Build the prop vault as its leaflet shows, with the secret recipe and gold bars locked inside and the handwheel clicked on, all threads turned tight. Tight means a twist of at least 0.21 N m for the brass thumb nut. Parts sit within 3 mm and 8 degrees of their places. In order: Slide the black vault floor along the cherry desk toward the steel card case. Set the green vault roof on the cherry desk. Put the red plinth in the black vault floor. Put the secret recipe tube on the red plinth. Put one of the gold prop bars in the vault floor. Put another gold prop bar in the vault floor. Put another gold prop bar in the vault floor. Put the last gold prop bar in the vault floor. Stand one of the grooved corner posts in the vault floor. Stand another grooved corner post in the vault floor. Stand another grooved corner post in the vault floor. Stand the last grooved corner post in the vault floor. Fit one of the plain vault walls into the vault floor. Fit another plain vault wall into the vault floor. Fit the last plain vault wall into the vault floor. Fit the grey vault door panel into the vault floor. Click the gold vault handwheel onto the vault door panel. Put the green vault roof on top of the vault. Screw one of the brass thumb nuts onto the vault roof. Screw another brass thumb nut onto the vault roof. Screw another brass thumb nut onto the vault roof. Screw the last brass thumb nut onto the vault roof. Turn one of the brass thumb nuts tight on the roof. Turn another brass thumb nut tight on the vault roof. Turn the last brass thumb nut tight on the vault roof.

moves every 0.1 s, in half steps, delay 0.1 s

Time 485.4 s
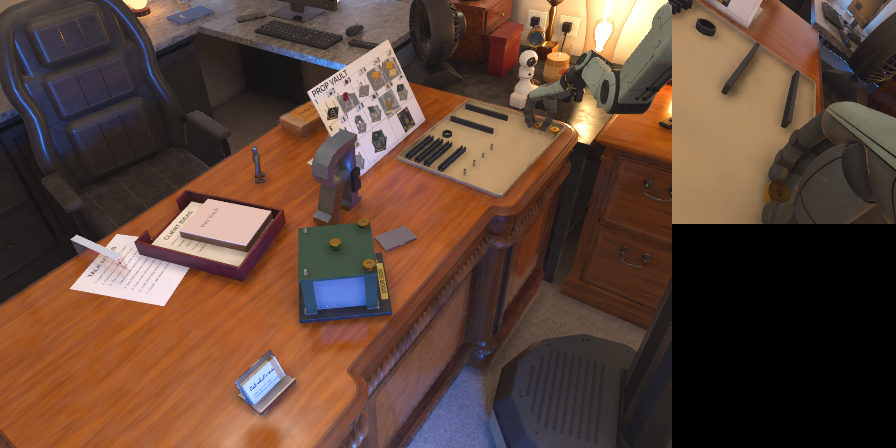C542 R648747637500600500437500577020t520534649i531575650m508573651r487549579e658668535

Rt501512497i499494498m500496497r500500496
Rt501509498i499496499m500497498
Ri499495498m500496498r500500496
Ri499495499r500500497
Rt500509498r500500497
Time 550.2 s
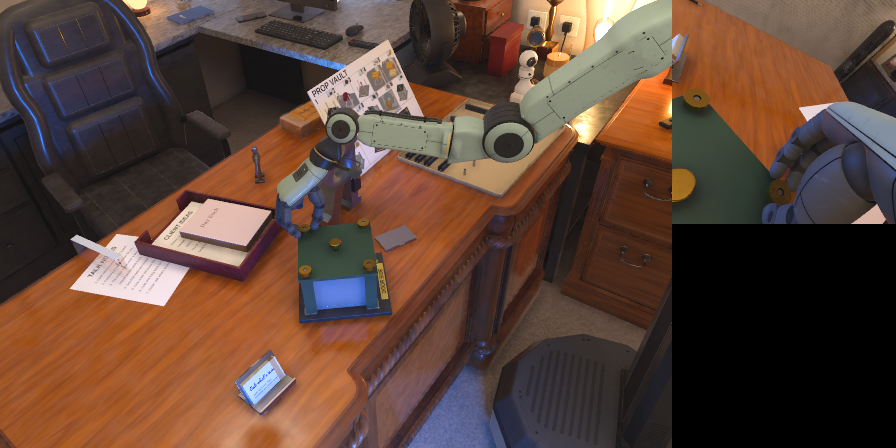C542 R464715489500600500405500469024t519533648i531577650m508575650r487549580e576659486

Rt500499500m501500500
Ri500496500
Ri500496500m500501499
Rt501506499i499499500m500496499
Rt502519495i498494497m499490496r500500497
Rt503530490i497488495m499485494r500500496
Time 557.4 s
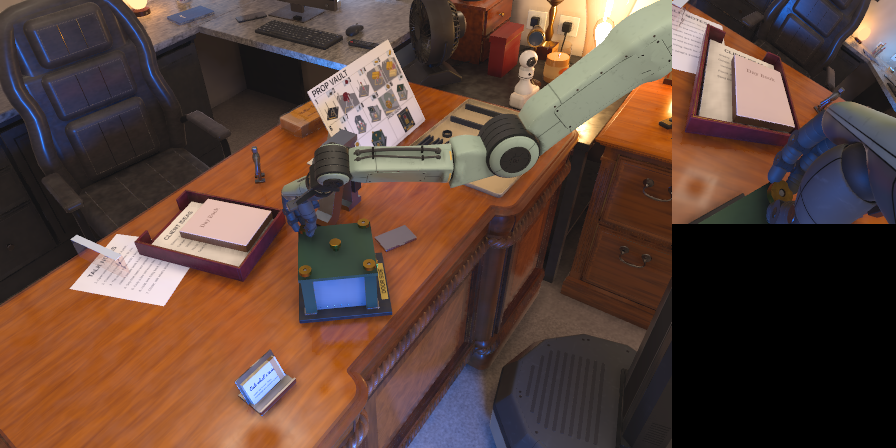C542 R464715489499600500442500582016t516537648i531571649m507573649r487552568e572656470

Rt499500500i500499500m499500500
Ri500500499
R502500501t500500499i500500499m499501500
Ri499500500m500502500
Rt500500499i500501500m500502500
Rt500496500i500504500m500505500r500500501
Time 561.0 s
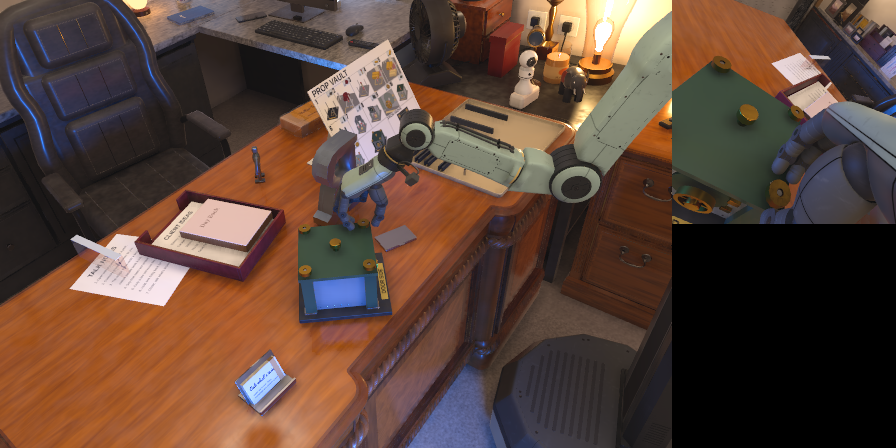C542 R499715490500600500400500508038t519528649i531585650m508585650r487549579e611682479

Rt500503500i500496500m500497500
Rt500505500i500494500m500495500
R500500500
Rt500504500i500494500m500495500
Rt500504500i500494500m500495500
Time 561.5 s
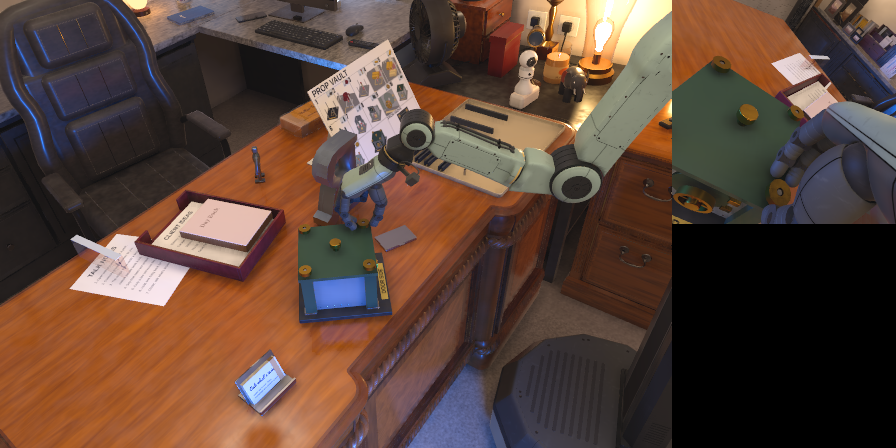C542 R499715491500600500400500508028t520532649i531580650m508581650r487549579e611682479

Ri500494500m500495500
Rt500504500i500494500m500495500
Rt500499500m500495500
Rt500505499i500496499m500498499
Rt501518495i498491497m499493497r500500498
Rt503530490i497486494m499488494r500500496
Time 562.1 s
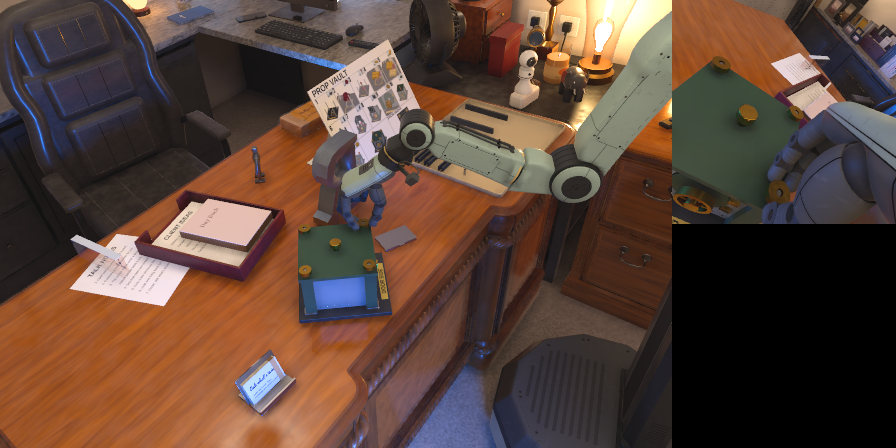C542 R499715491500600500400500508020t520534649i531573651m508575650r487549579e611682479

Rt503533488i497484494m499486494
Rt503532488i498482494m499485494r500500497
Rr500500497
R500500500500504500500r500500497
R500500500500512500500r500500497
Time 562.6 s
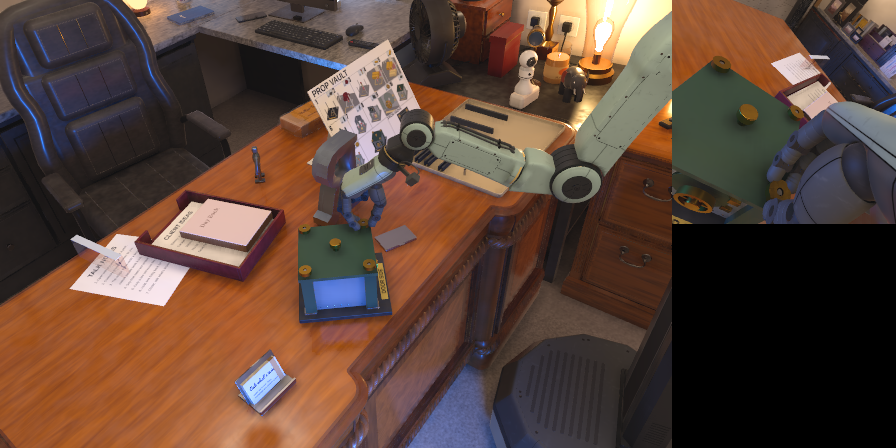C542 R499715491500600500400500508016t520537648i532572650m507573649r487549574e611682479

R500500500500518500500r500501497
R498500499500522500500
R498500499500522500500i495483493r500501497
R500500500500522500500
R499500502501522498500t505529489i496486494m500489494r500501498
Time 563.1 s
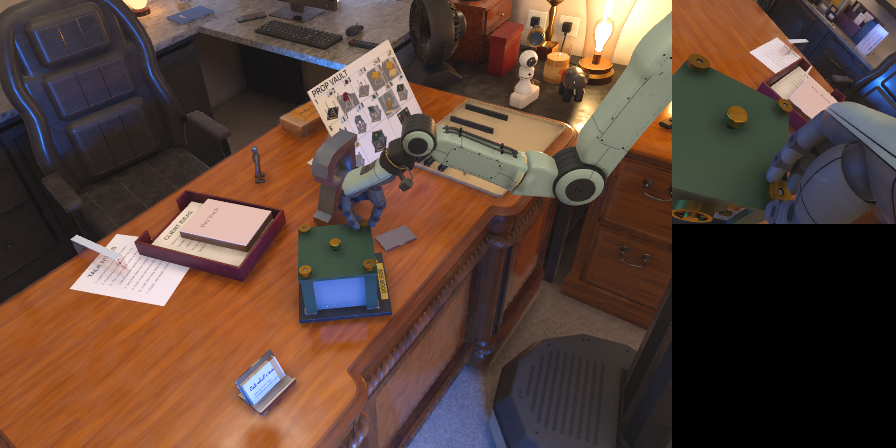C542 R499715490500600500404500527015t517537648i532571650m507572649r487550569e612683477

R499500502501522498500t506524492i497488496m500491496r500501498
R500500504500522500500t508526491i497487495m500490495
R500500504502520501500t509529490i497486495m500487495
R500500504502516501500t510531488i497484494m500486494
Rt511531488
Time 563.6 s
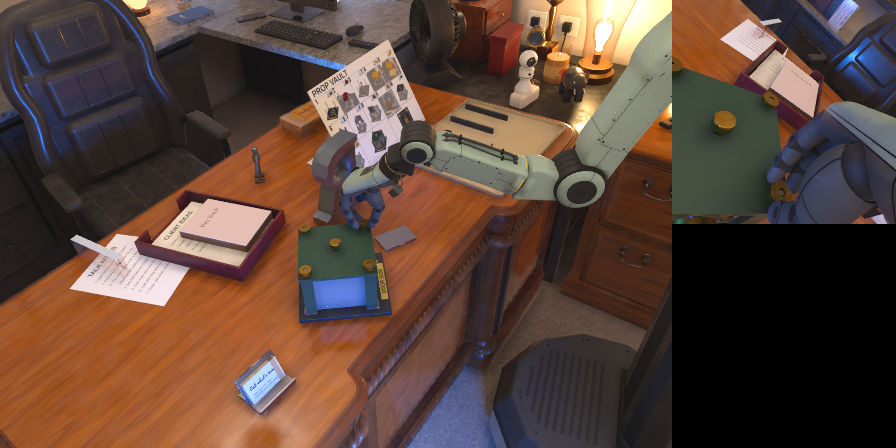C542 R499715490499600500410499544015t514538648i532570650m507573649r487551567e611683475

Ri496485494
Rt512531488
hold
R500500504501504498500
R500500504500508500500t513532488
R500500504500512500500
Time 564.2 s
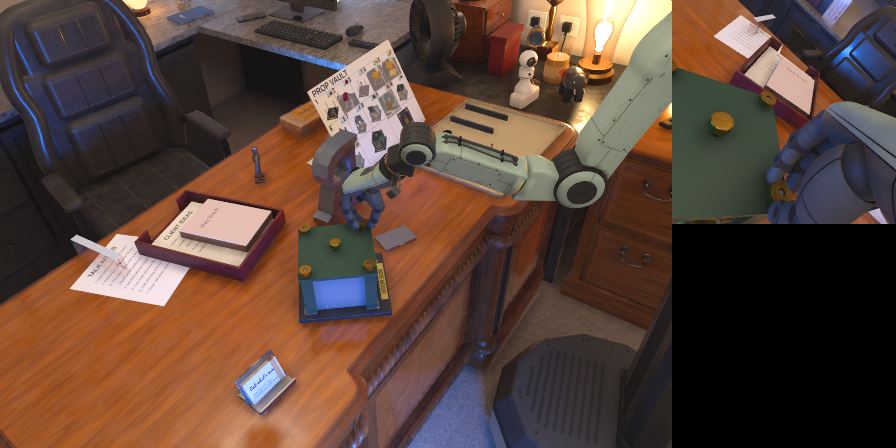C542 R499715490500600500412499547014t515538648i532570650m508573649r487551567e611682475

R500500504500514500500
R500500504500516500500t514532487i496484493m499485493
R500500504500516500500
R500500504501514498500
R500500504501514498500
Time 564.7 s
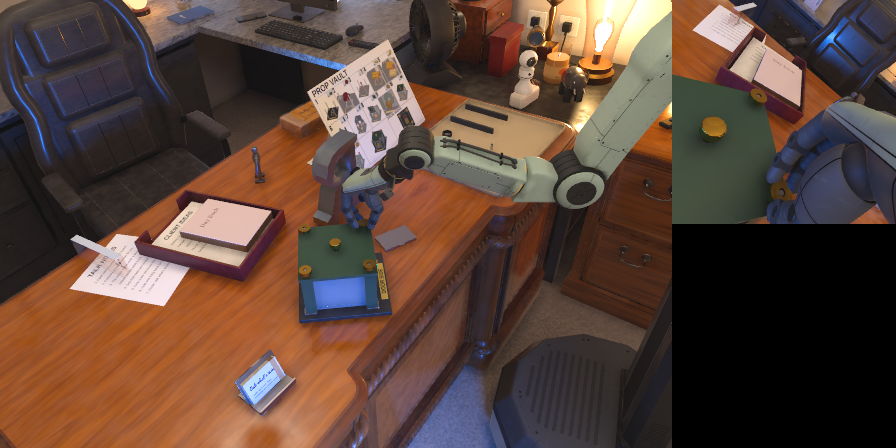C542 R499715490499600500418499557014t516538648i532570650m507573649r487551567e610682474

R500500504500516500500
R500500504500516500500
R500500504500514500500t514532487
R500498504500514500500
R502498505500512500500
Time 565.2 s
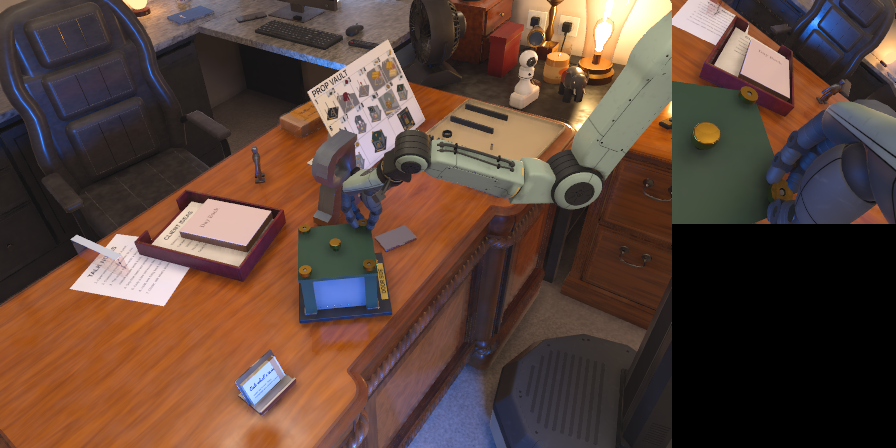C542 R499715490500600500426500567014t516538648i532570649m507574649r487551567e608681473

hold
hold
R500500504500508500500t515532487i495483493
R500500504500514500500
R502500505501516498500
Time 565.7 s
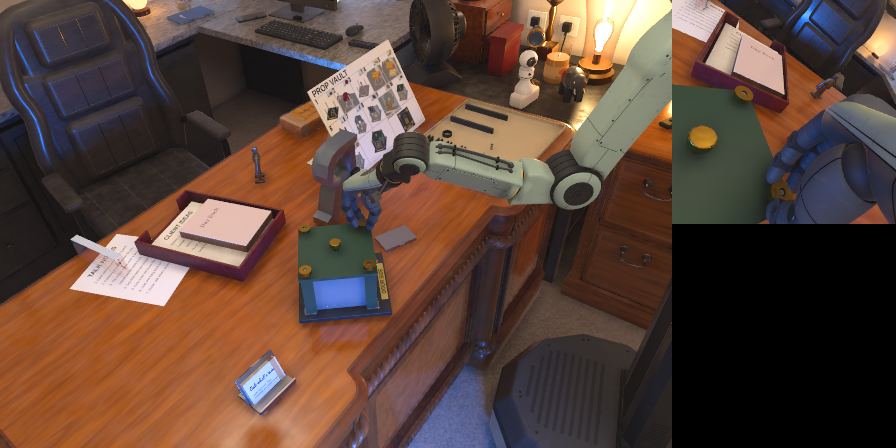C542 R499715490499600500430500571015t517538648i532570649m507574649r487551567e607681472

R501500507501516498500
R501500507500516500500
R502500508500516500500
R502500508500518500500
R502500508500518500500t517533487i496484494
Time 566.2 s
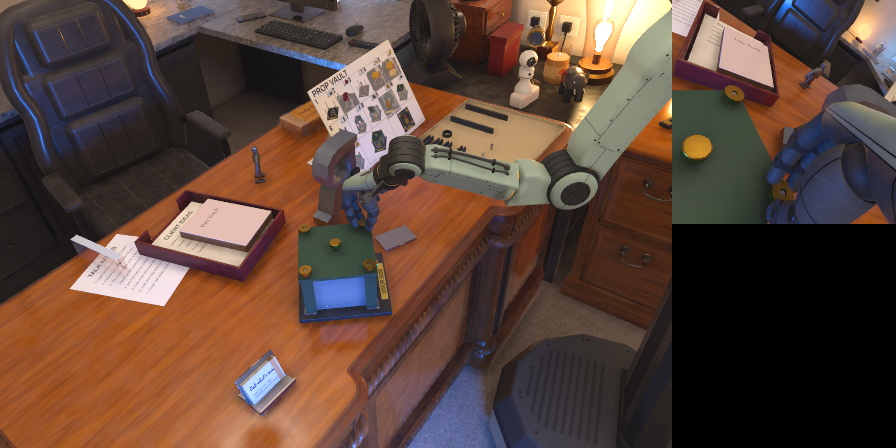C542 R499715490499600500439500579014t522538648i531569649m507574649r487551567e605680471

R507498508501518498500t502528489i497485494m500481492
R512498504501516498500t489516494i498489496m500485494
R513500500499514497500t488514494i498487495
R513500498499512497500t488515494i498486495m500487494
Ri498485495m500486494
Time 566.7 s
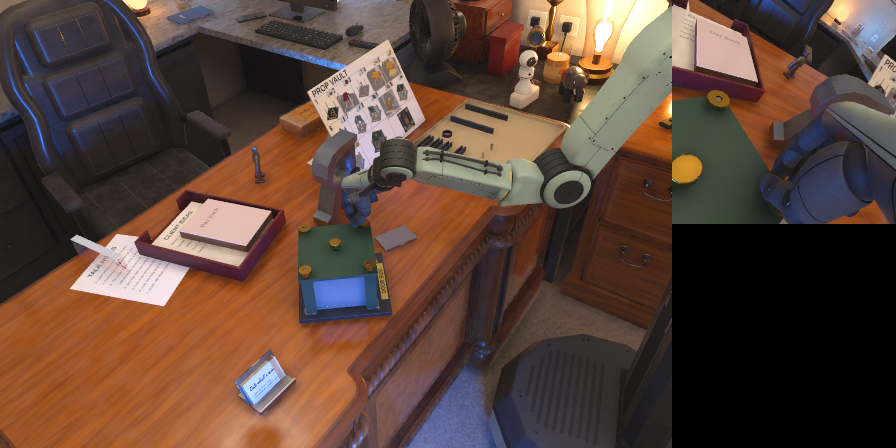C542 R498715491499600500451500587000t535555643i530567649m507570649r487551567e601678470

Rt489515493m500485493
Rt489516493i497484494m499484493
Rt489517493i497483494
Rt492516493i497484493
Rt491507497i498491496m500491495r500499503
Rt490488503i500506500m500503498r500497507
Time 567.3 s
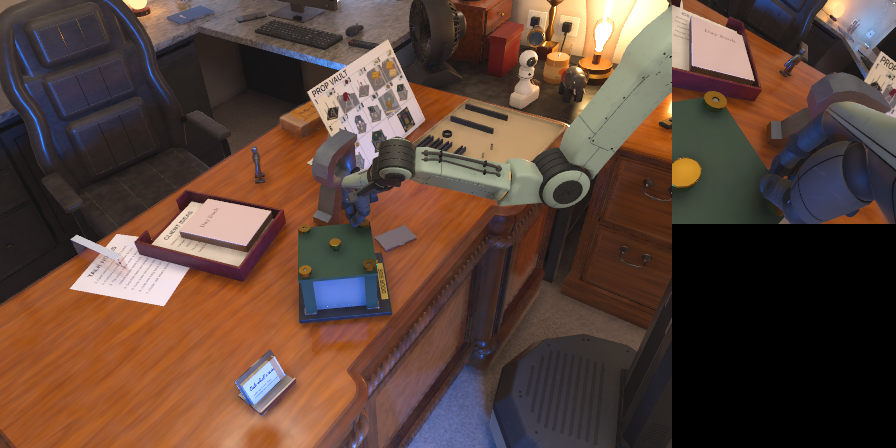C542 R498714491499600500452499588000t535556644i532566650m508570650r487551567e601678470

R513504498t489475505i499514500m500512499r500496509
Rt488471506i500514500m500513500r500498508
Rt485467506i499510500r500500506
R510508499501500498500t483473503m500503501
R501502503t490493500
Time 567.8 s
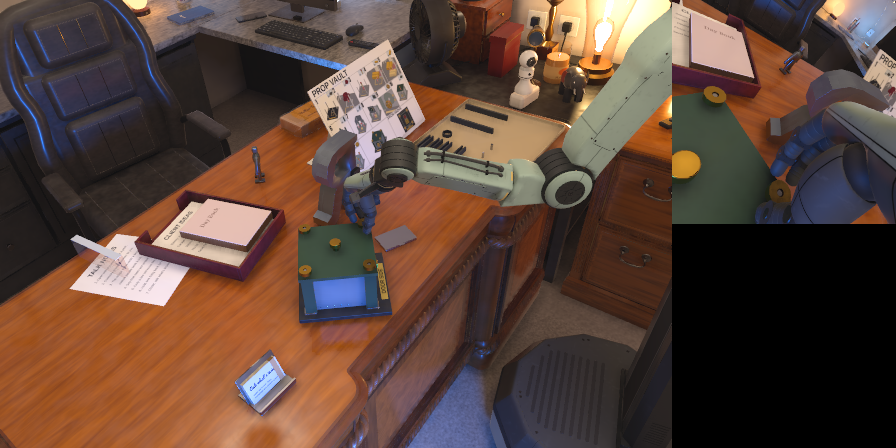C542 R500715490500600500452500588036t523527649i531582650m508583650r487548578e601678470

R499502502500498500500t498504500
R499500502500488500500t502509500
R500500500500478500500t503507500i500501500
R502500501500470500500t502505500
R500500500500466500500m500501500
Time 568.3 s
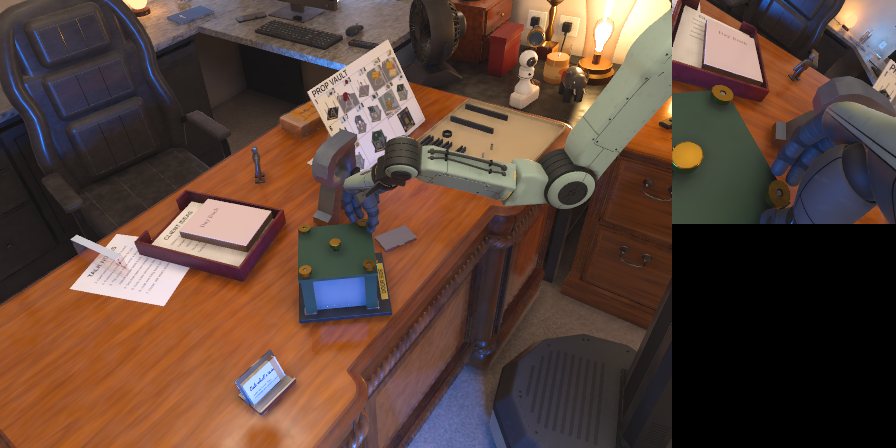C542 R499715491500600500443500582035t519528649i531583650m508583650r487548579e603679471

R500502500500466500500t501500500
R500500500500466500500
R501500498500464500500
R500500500499464502500t499499500i500501500
R500500500499466502500
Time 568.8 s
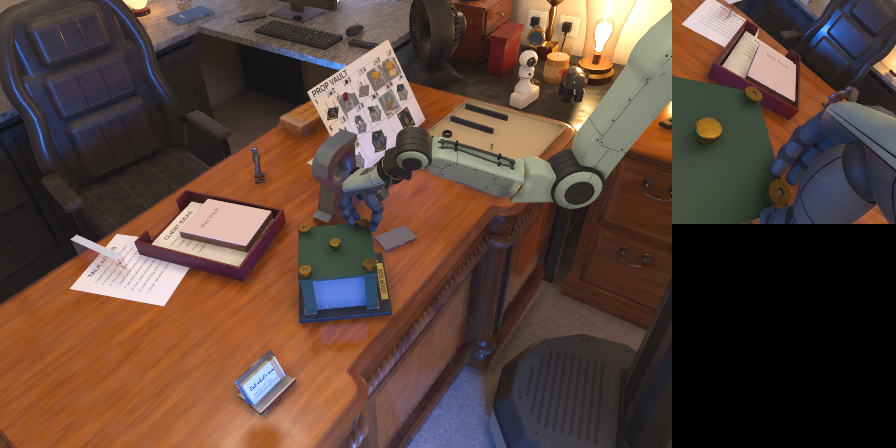C542 R499715491500600501419500558035t520529649i531583650m508584650r487548579e608682473

R500500500500466500500
R500500500500466500500
R500500500497466501500t500499500m500501500
R502500501497466501500
R501500503500466500500
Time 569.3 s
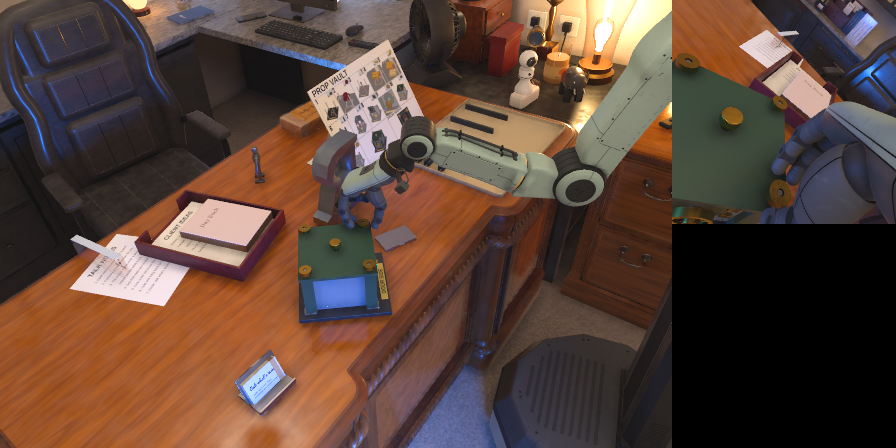C542 R499715490500600500404500529036t519528649i531584650m508584650r487548579e611683476

R500500500500470500500
R500500500500476500500
hold
hold
R500500500
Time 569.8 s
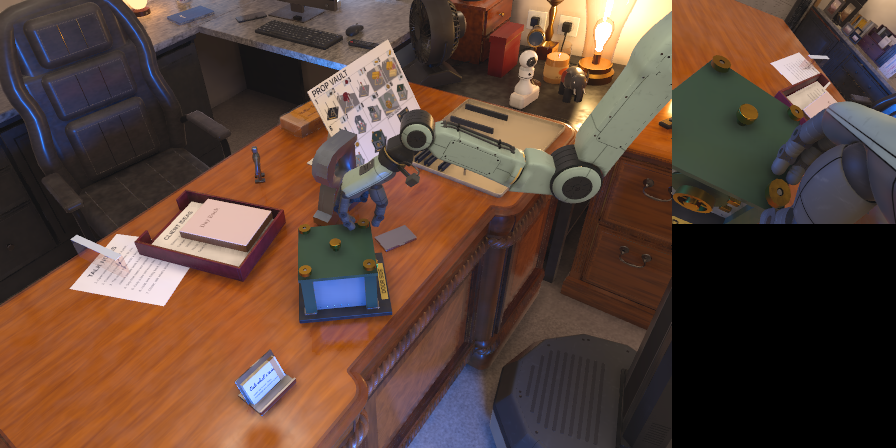C542 R499715491500600500400500508037t519528649i531584650m508585650r487548579e611682479

Rt500505500i500496500m500496500
Rt500506500i500495500m500494500
Rt500506500i500495500
R500500500500498500500t500505500i500495500m500494500
Rt500502500i500495500m500494500
Rt500500499i500495500m500494500
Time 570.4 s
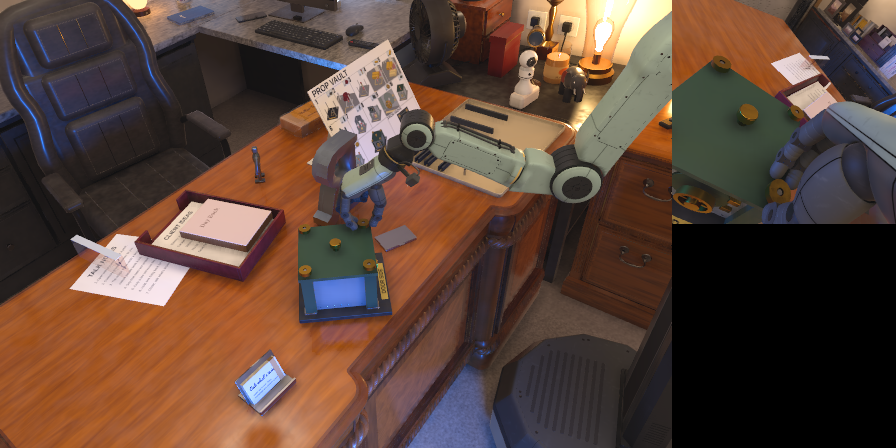C542 R499715490500600500400500508024t519534649i531578650m508577650r487548579e611682479

Ri500494500m500494500
Rt500507498i500497499m500497498
Rt502520495i499493497m500493496r500501498
Rt503532490i498488495m499488494r500500496
Rt504534488i497485495m499486494
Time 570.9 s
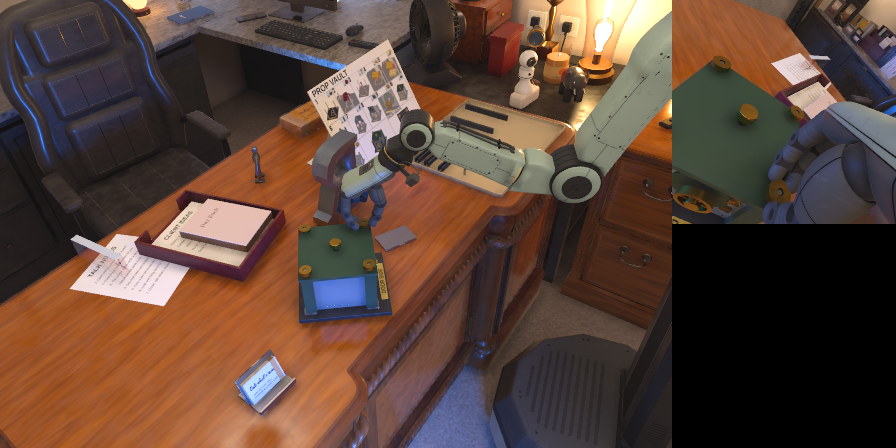C542 R499715491500600500400500508018t519536648i531574650m508573650r487549578e611682479

Rm499485493r500500497
R498500499500506500500i497484494r500500497
R498500499500514500500r500500497
R499500502500518500500t506532488r500500497
R499500502500522500500r500501497
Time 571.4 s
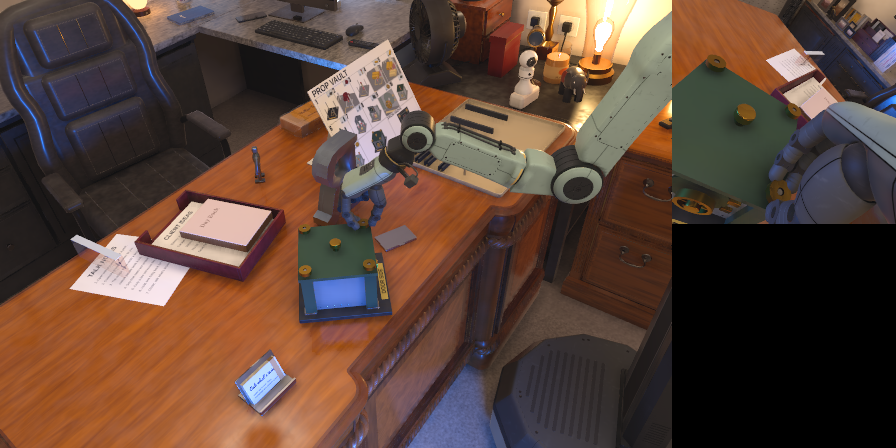C542 R500715490500600500401500514017t517537648i530573649m508573650r487548573e611683478

R500500500500524500500
R499500502500524500500t509532488i498486495r500501497
R498500504500524500500
R499500502500524500500
R499500502500522500500m499483492r500502499
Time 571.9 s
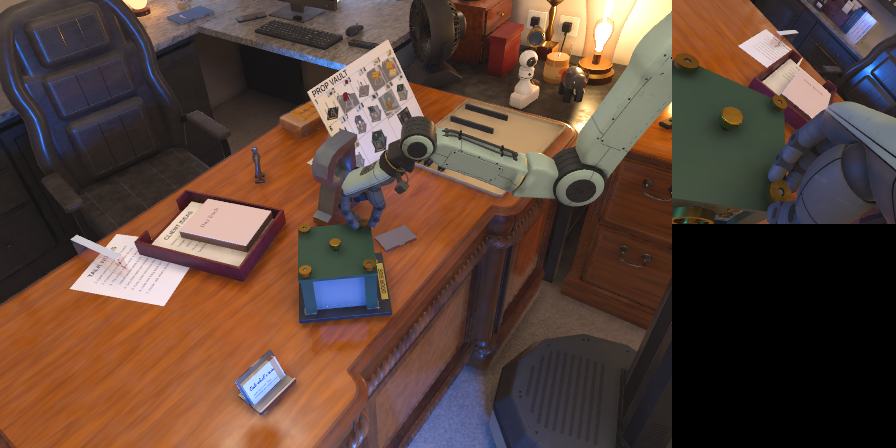C542 R499715490500600500406500535017t515537648i531572649m508574650r487550569e611683476

R498498504500520500500t511533487
R499498502502516501500
hold
R499498502500502500500t512532488i497486495r500500499
R497500501
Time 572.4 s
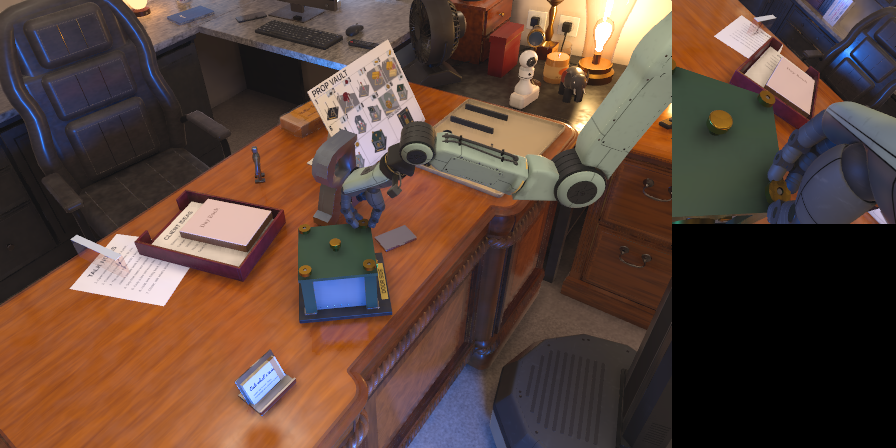C542 R500715491500600500411500546016t515537648i531572649m508572649r487552568e611683475

hold
Rt512533488m499486494
R498500499500502500500
R498500499500508500500t513533487
R497500501500512500500
